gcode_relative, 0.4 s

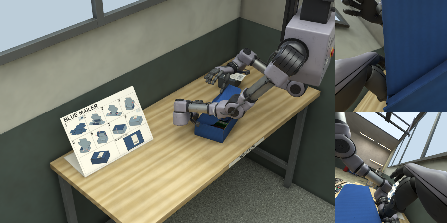R 413 4 250, 13 75 -64, 34 58 74, 88, tips 13 -4 125, 25 99 125, 5 99 125, -16 100 122, -39 98 106. L 493 19 58, -2 -58 -81, 3 81 -58, 90, tips 15 6 124, 25 -99 125, 5 -99 125, -15 -99 121, -38 -94 107. Base. Camera -257 1810 1451, 38 -72 -58, -89 -46 -1

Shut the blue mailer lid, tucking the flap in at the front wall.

T1 G91 G1 X-39.1 Y0.3 Z-43.3 A0.0 B0.0 C0.0 S91.3
T1 M100 (thumb) 1.2 -0.8 0.2
T2 G91 G1 X0.0 Y0.0 Z0.0 A0.0 B0.0 C0.0 S90.4
